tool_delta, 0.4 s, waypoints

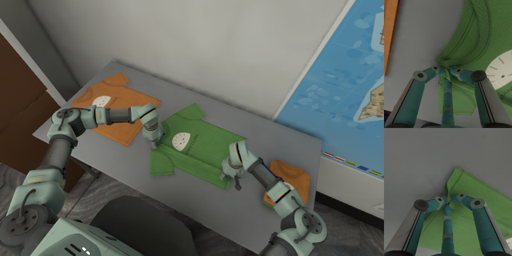R 193 872 301, 0 100 0, -90 0 43, 9, tips 0 -9 147, 13 7 146, -12 7 147. L -155 872 467, 0 100 1, 82 -1 57, 13, tips 0 14 147, 11 -6 147, -15 -9 147. Base. Camera 888, 2 85 53, 100 -3 0

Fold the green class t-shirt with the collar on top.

R501502503500501500491t500507499i495497500m506497500 L497501503501500500487t500494500i492504500m505503500 B500500500
